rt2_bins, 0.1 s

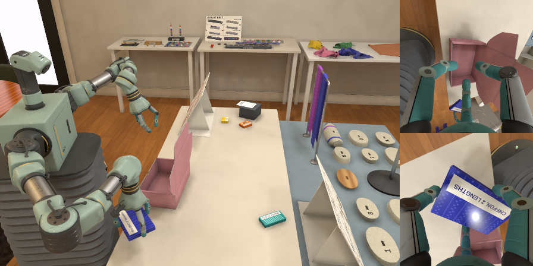R 385 -275 117, 1 -1 -100, -49 87 -1, 108, tips 0 -61 147, 54 30 147, -56 30 147. L 420 179 261, 36 -10 -93, 88 38 30, 39, tips 0 28 146, 24 -14 147, -24 -14 147. Base. Camera 568 -1130 942, 5 87 -48, 100 -7 -2

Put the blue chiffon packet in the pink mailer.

0 124 146 131 129 129 117 87 128 128 128 128 128 128 128 128 128 128 128 128 128 128 128 185 128 128 128 128 128 128 128 128 128 128 128 128
